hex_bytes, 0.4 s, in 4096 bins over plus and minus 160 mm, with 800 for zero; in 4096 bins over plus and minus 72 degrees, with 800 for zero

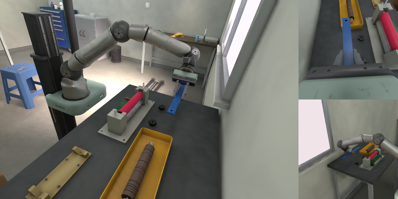R 172 351 606, -26 71 -65, -93 0 37, 30. Camera 1270, 5 53 85, 100 -10 0

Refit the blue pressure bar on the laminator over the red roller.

A7DB39809800800800D2C
